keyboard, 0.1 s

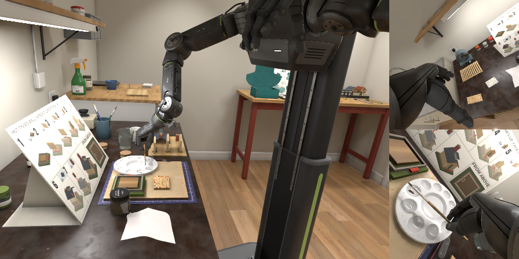R -170 411 969, -4 99 11, -96 -1 -28, 2, tips 13 32 105, 20 47 105, 6 46 106, -8 34 53, -18 34 48. L 119 -9 408, 0 100 0, 92 0 39, 81, tips 13 10 103, 18 -89 104, 3 -90 105, -11 -90 102, -24 -88 86. Base. Camera 478, 2 31 95, 100 -7 0

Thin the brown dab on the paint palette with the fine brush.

R> a3 r7 s4 i4 q5 j3 x2
